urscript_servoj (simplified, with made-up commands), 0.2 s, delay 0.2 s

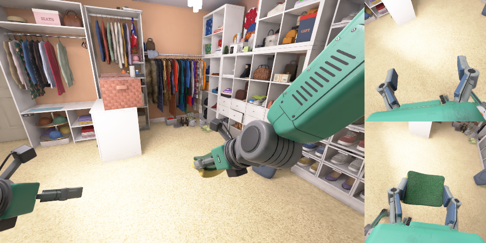R joints 164 6 16 137 24 24 153, 487 -196 152, 75 13 -64, 17 -98 0, 71. L joints 161 9 14 139 19 28 153, 484 216 131, 75 -13 -65, -17 -98 0, 116. Torso joints 236. Base. Head -14 20. Camera 130 -22 420, 91 -23 -34, -24 -97 0
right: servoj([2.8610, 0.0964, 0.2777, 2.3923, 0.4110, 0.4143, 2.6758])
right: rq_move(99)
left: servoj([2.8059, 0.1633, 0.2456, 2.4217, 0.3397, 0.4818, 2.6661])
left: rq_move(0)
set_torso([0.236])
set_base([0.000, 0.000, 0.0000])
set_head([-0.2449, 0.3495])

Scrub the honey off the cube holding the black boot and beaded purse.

right: servoj([2.8606, 0.0967, 0.2772, 2.3917, 0.4109, 0.4135, 2.6755])
right: rq_move(101)
set_base([0.096, -0.009, -0.0873])
